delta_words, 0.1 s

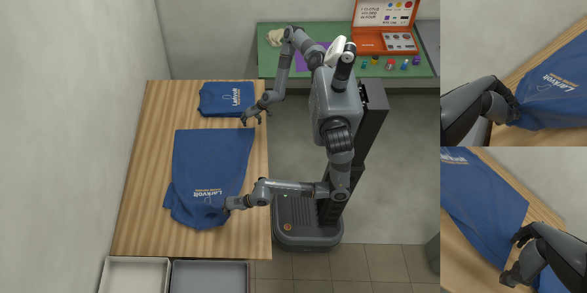R 109 1687 1365, 6 100 -1, -100 6 2, 65, tips 17 6 124, 27 87 125, 6 87 125, -16 87 121. L -37 1639 793, -29 96 1, 96 29 -1, 0, tips 16 -38 125, 24 -54 125, 6 -52 127, -13 -48 121. Base. Camera 1758, -4 81 58, 100 5 0

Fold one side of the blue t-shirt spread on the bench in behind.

R left 14 up 13 away 2 tipleft 1t500500500i500500500m500500500r500501500 L right 0t505468485i499519491m500513493r500500500 B500500500
